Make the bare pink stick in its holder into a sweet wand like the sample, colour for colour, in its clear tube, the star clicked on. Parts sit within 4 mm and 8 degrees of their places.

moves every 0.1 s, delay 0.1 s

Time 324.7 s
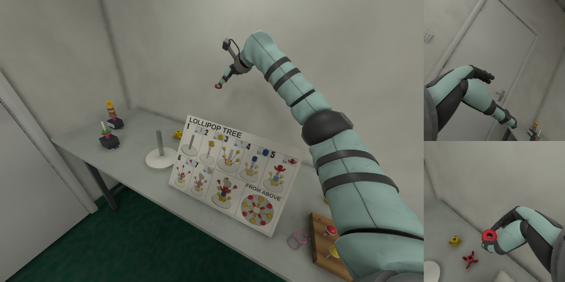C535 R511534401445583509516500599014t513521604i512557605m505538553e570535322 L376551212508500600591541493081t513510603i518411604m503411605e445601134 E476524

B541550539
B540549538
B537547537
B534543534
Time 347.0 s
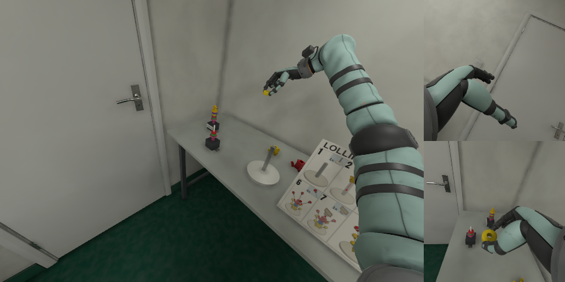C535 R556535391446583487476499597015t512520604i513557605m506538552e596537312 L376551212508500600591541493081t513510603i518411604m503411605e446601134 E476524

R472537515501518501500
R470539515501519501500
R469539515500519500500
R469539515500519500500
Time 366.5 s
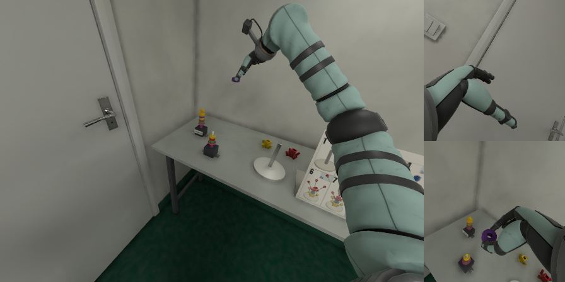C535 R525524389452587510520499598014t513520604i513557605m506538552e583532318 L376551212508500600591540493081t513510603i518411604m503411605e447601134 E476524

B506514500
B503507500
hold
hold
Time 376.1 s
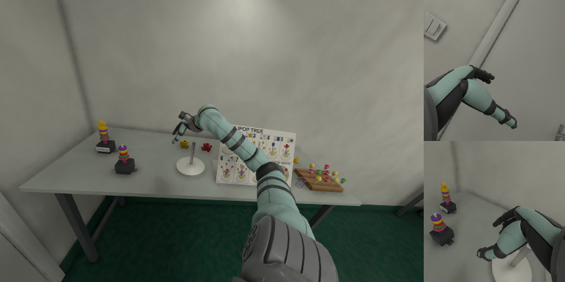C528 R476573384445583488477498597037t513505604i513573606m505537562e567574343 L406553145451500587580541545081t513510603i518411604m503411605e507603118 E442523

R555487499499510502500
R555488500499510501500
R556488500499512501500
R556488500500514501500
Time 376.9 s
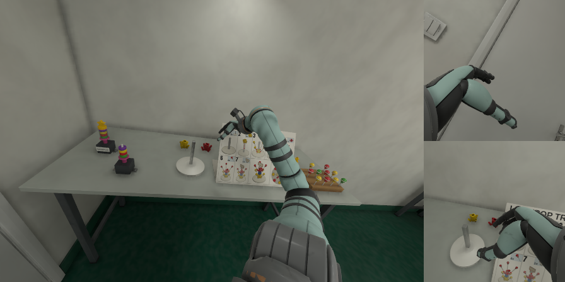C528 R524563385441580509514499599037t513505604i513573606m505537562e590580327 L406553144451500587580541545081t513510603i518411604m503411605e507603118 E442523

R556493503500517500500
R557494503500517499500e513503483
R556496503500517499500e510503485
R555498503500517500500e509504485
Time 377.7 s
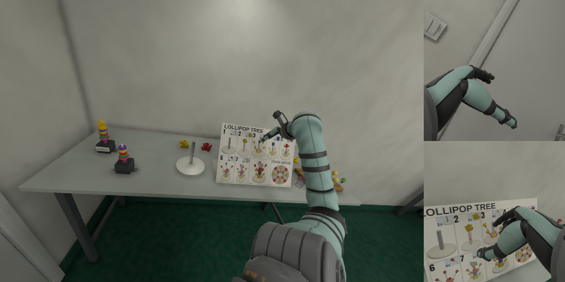C528 R572561389452580536560499580037t513505604i513573606m505537562e601584312 L406553144451500587580541545081t513510603i518411604m503411605e507603118 E442523

R554514500500519500500e501513488
R552517499499520499500e500513489
R551521498499520499500
R549525498500520500500
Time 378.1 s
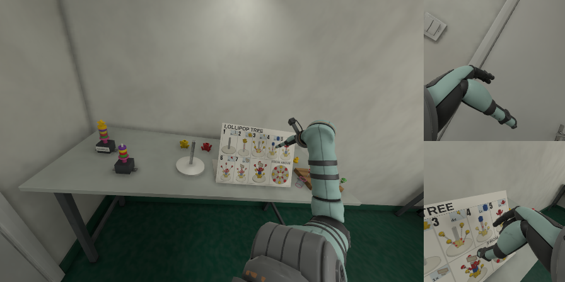C529 R596566390463580548579500561037t513505604i513573606m505537562e601589307 L406553144451500587580541545081t513510603i518411604m503411605e507603118 E442523

R547529497500520500500
R545532496500520500500
R543535495500519499500
R541536495500519499500
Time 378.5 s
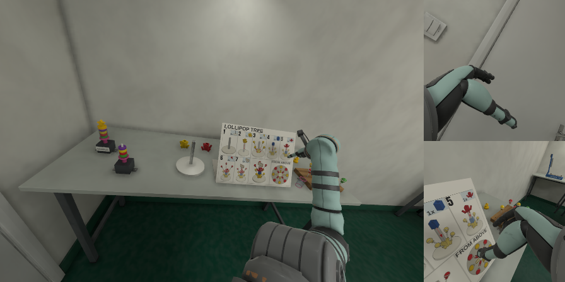C529 R617578390478580556593500536037t513505604i513573606m505537562e600595302 L406553144451500587580541545081t513510603i518411604m503411605e507603118 E442523

R541537495500517500500
R541538495500516500500
R538537495500515500500
R534534496499514500500
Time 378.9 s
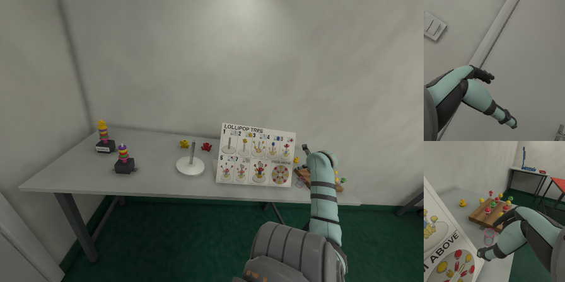C529 R635594388493579560599500512037t513505604i513573606m505537562e599600298 L406553144451500587580541545081t513510603i518411604m503411605e507603118 E442523

R523526497499511499500
R512518498500508499500
R504509498500505500500
hold
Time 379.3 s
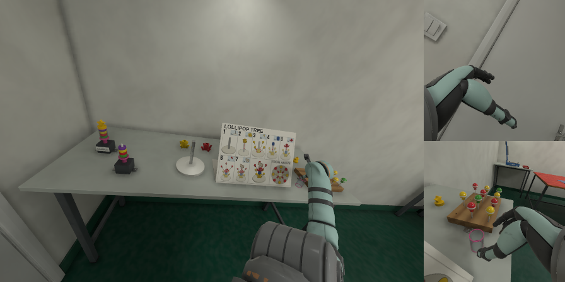C529 R646606387503580560600500495037t513505604i513573606m505537562e597602298 L406553144451500587580541545081t513510603i518411604m503411605e507603118 E442523

hold
R500499500
hold
R500499500
R501504505500502500500
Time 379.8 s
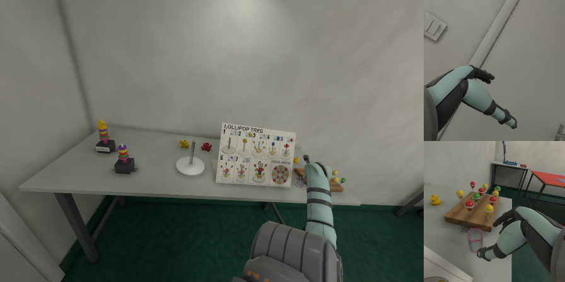C529 R646607387504580560600500494037t513505604i513573606m505537562e597602298 L406553144451500587580541545081t513510603i518411604m503411605e507603118 E442523

R502509510500503500500
R502511512500503500500
R502511512500503499500
R502512510
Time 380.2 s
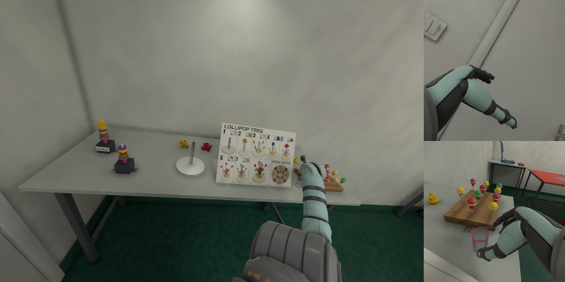C529 R647612392506580560599500490037t513505604i513573606m505537562e596602301 L406553144451500587580541545081t513510603i518411604m503411605e507603118 E442523

R501510508
R501509507e500496504
R501508506e501496504
R500504504
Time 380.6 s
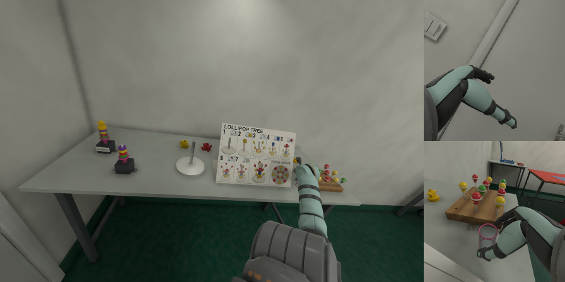C528 R648617396507580560599500489037t513505604i513573606m505537562e595601304 L406553145451500587580541545081t513510603i518411604m503411605e507603118 E442523

hold
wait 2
R500498499
Rt500503500i500498500
Rt500509500i500493500
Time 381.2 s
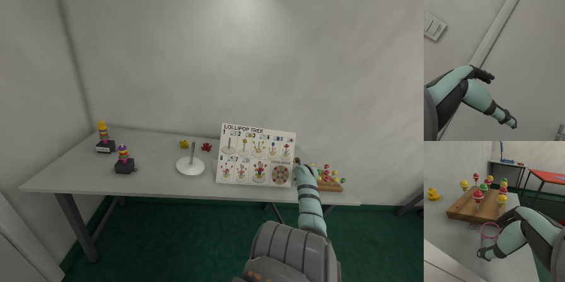C528 R648618396507580560599500489037t513505604i513573606m505537562e595600305 L406553145451500587580541545081t513510603i518411604m503411605e507603118 E442523

Rt500512500i500489500
Rt500511500i500489500
Rt500510500i500488500
Rt500509500
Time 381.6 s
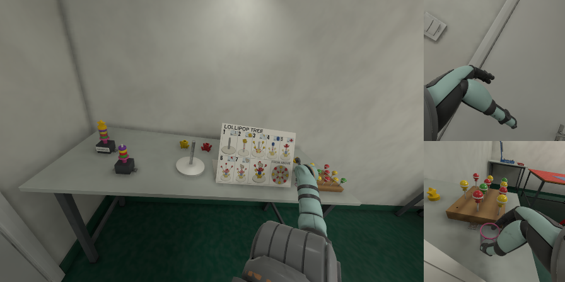C528 R648618396507580560599500489020t513516605i513562606m505537562e595600305 L406553145451500587580541545081t513510603i518411604m503411605e507603118 E442523

Rt500501500i500496499
Rt500506498i501491497m500500498
Rt501511497i502486496m500500497
Rt501513497
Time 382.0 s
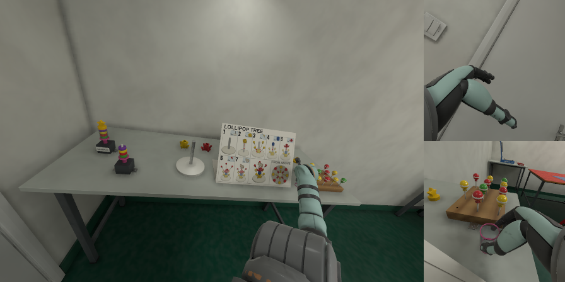C528 R648618396507580560599500489020t513516605i513560605m505537561e595600305 L406553145451500587580541545081t513510603i518411604m503411605e507603118 E442523

Rt501516497i501487497m500500497
Rt501515497
Rm500500497
hold
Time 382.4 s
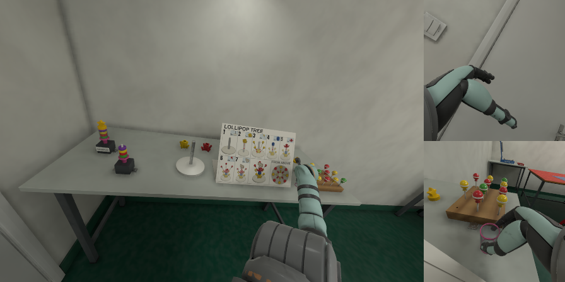C528 R648618396507580560599500489019t513517604i513560605m505537558e595600305 L406553144451500587580541545081t513510603i518411604m503411605e507603118 E442523

hold
Rm500500498
hold
R499498500
Ri502486497m500500498
R499498500
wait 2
R499487499
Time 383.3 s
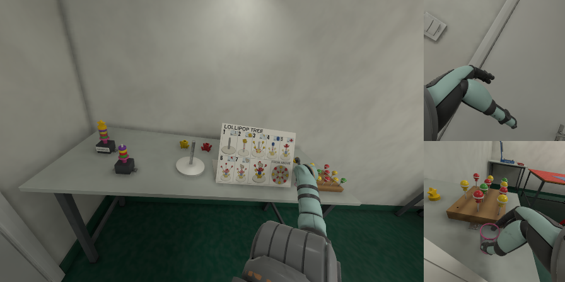C528 R648618397507580560599500489019t513517604i512560605m505537553e595600305 L406553144451500587580541545081t513510603i518411604m503411605e507603118 E442523

R499475499
R499469498
R497466496
R493461492500496500500
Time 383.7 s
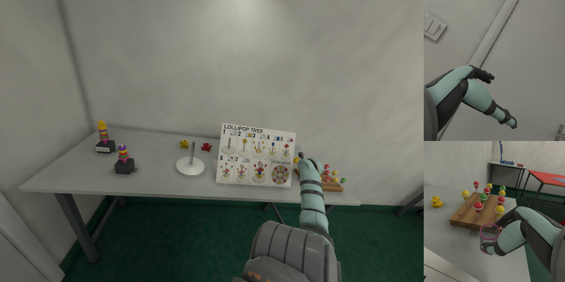C528 R647608396507580560599500489019t513517604i513560605m505537553e596599306 L406553145451500587580541545081t513510603i518411604m503411605e507603118 E442523

R488458488500492500500e508494493
R484455483500489500500
R480452481500487500500
R476453481500485500500
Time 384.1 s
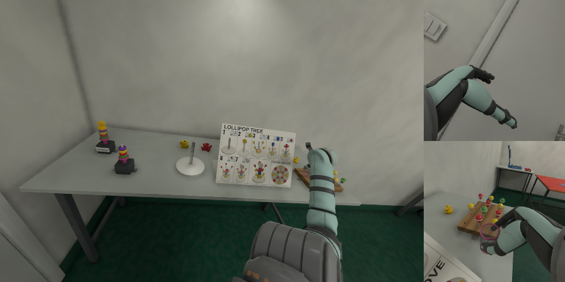C528 R641590390499580560600500502019t513517604i513560605m505537553e598596305 L406553145451500587580541545081t513510603i518411604m503411605e506603118 E442523

R472457483500483500500
R467463487500482500500e505493500
R463469491500481500500
R458475494499481500500
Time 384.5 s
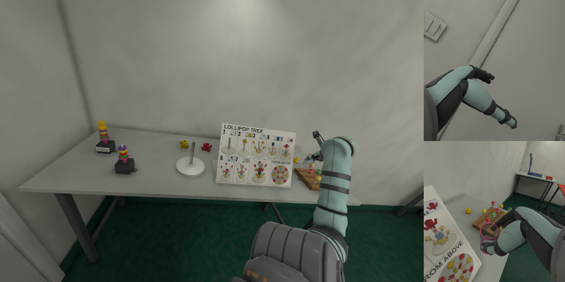C528 R628572383485580558596499527019t513517604i513560605m505537553e600594304 L406553144451500587580541545081t513510603i518411604m503411605e507603118 E442523

R454479496499481501500
R450482499500481501500
R448485500500481501500
R446487501500483501500
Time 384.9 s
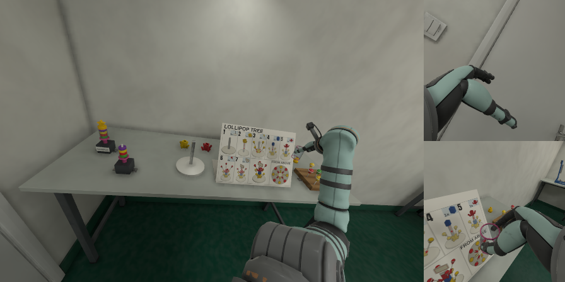C528 R607564382469580552585499553019t513517604i513560605m505537553e601592305 L406553144451500587580541545081t513510603i518411604m503411605e507603118 E442523

R445489502500484501500e501491507
R445491503500484501500e499491510
R445493504499484501500e498491512
R446495505499483501500e495491515
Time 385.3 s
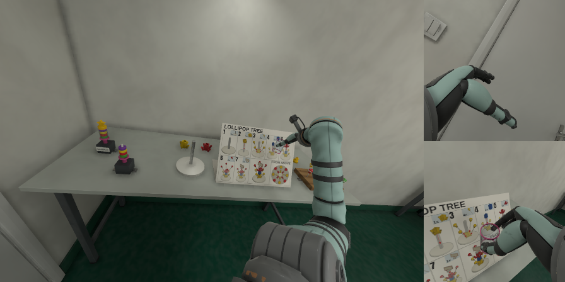C528 R583560382458580543570499571019t513517604i513560605m505537553e601588308 L406553144451500587580541545081t513510603i518411604m503411605e507603118 E442523

R447496505500481501500e492495516
R446497504500480501500e489497518
R446498504500481501500t500514497m500501499e488497519
R445498503500481501500e486497520
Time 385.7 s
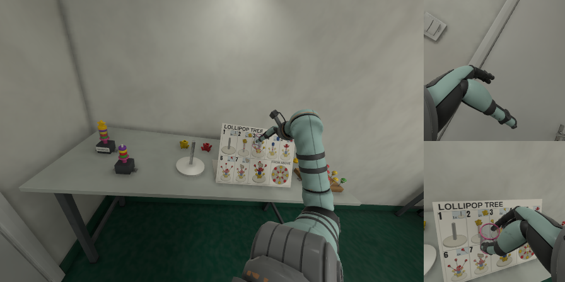C528 R559559383448580529548499588019t513517604i513560605m505537553e598585315 L406553145451500587580541545081t513510603i518411604m503411605e507603118 E442523

R444499503500480501500e484497521
R444501503500481501500e482498521
R445502503500483501500e480498521
R444503502500487501500e481496520
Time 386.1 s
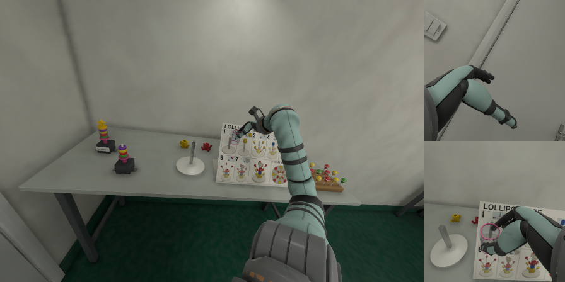C529 R535560384442581514522499598019t512517604i513560605m505538552e592583324 L406553144451500587580541545081t513510603i518411604m503411605e507603118 E442523

R444504501500490501500e482492519
R445505500500492501500e480492519
R445505500500493501500e479491519
R445506500500494501500e478489519
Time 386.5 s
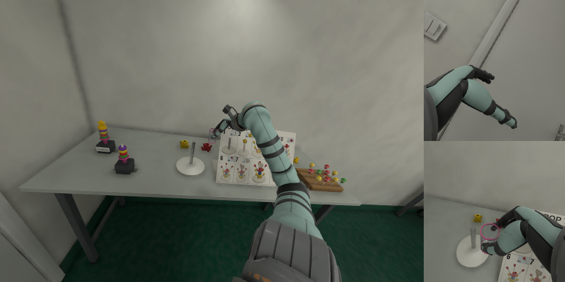C528 R511563384441581505507499600019t512517604i513560605m505538552e583580332 L406553145451500587580541545081t513510603i518411604m503411605e507603118 E442523

R445507499500494501500e477488518
R445508499500493501500e477488517
R445509499500493501500e474488517
R445510499500493501500e472491516
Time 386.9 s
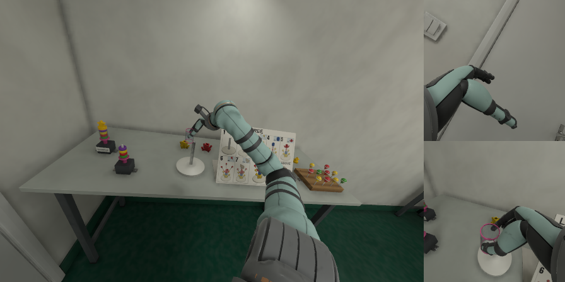C528 R487567383441581499497499600019t512517604i513560605m505538552e574574340 L406553145451500587580541545081t513510603i518411604m503411605e507603118 E442523

R446510499500494502500e467493515
R447510498500494502500e462498514
R446511498500494501500e457507512
R446511499500493501500e453513508
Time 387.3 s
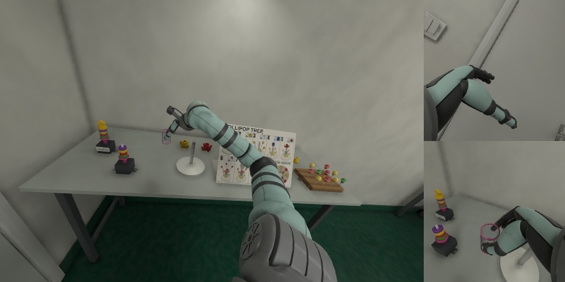C529 R463572382442581493488500599019t512517604i513560605m505538552e559570347 L406553144451500587580541545081t513510603i518411604m503411605e507603118 E442523

R446511498500493501500e451515504
R447511497501494501500
R450511497501494501500
R461508498500495501500
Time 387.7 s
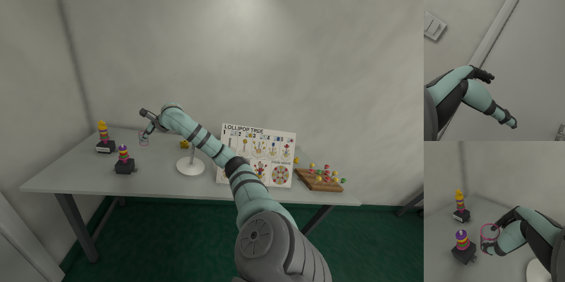C528 R440578381443581487478500598019t512517604i513560605m505538552e538576349 L406553144451500587580541545081t513510603i518411604m503411605e507603118 E442523

R473505498500497501500
R486501499501498501500
hold
hold
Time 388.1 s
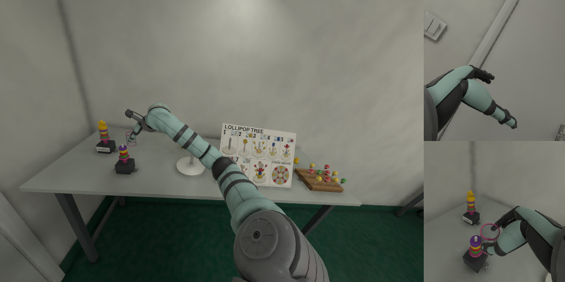C528 R430580380443581485473499596019t512517604i513560605m505538552e527578347 L406553144451500587580541545081t513510603i518411604m503411605e508603118 E442523

R501499499
R500499499
R493499500
R486499500
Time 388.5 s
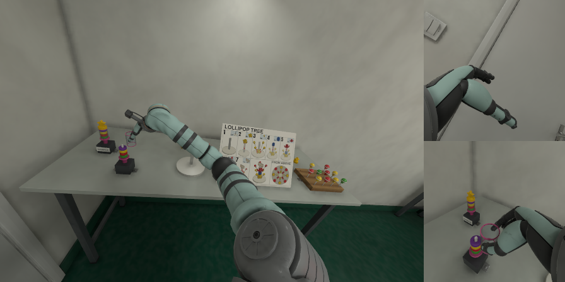C528 R430580380443581485473499596019t512517604i513560605m505538552e527578347 L406553144451500587580541545081t513510603i518411604m503411605e507603118 E442523

R481499500
R480500500
R486503500
R494507500
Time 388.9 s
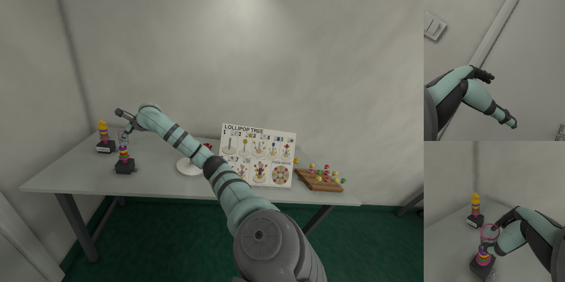C528 R421581380443581485473499596019t512517604i513560605m505538552e519578346 L406553144451500587580541545081t513510603i518411604m503411605e507603118 E442523

R499508500
R501509499
R501510499
R501511500t502514497
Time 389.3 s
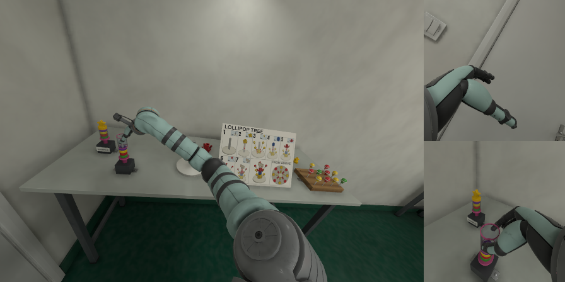C528 R420586380443581485473499596019t512517604i513560605m505538552e518579345 L406553144451500587580541545081t513510603i518411604m503411605e507603118 E442523

R501513500
R501515499
R501515499
R501514500
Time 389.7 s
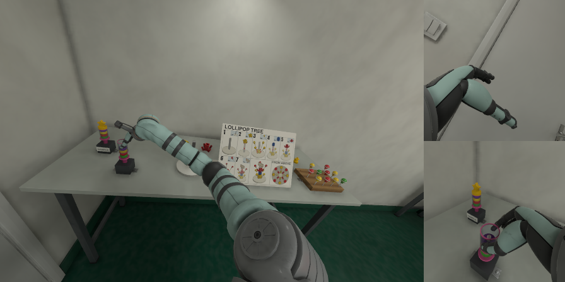C528 R420592381443581485473499596019t513517604i513560605m505538552e519583344 L406553144451500587580541545081t513510603i518411604m503411605e507603118 E442523

R501513500
R501510499
R501505499
hold
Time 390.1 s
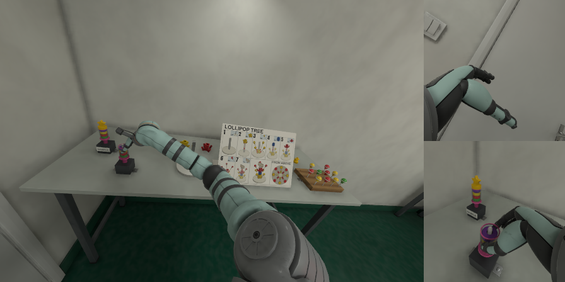C528 R420598381443581485473499596019t513517604i513560605m505538552e520585343 L406553144451500587580541545081t513510603i518411604m503411605e507603118 E442523

hold
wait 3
R502499500
hold
hold
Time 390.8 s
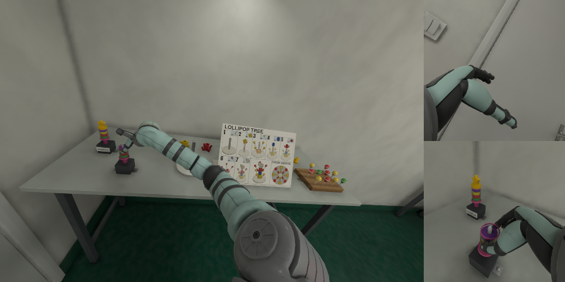C528 R421598381443581485473499596019t513517604i513560605m505538552e520586343 L406553144451500587580541545081t513510603i518411604m503411605e507603118 E442523

hold
Rt500507499i501493499
Rt499500500i500499500
Rt500499500i500501500
Rt500498500i500501500
Rt500498500i500502500
Rt500497500i500503500
Rt500492500i500509500m500499504
Rt500491500i500510500m500498506
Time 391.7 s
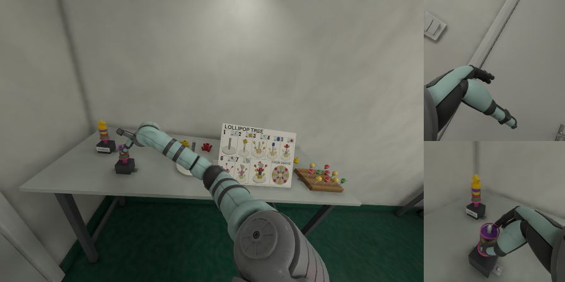C528 R421598381443581485473499596024t513514605i513563606m505538552e520586343 L406553144451500587580541545081t513510603i518411604m503411605e507603118 E442523

Rt500493500m500499507
Rt500497500m500500505
Rm500501504
Rm500500503
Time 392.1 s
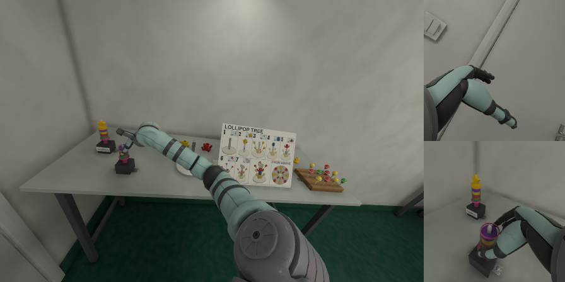C528 R421598381443581485473499596036t513506605i512572606m505536559e520586343 L406553144451500587580541545081t513510603i518411604m503411605e507603118 E442523

hold
R501498499m500500501
R505494500
R513488503
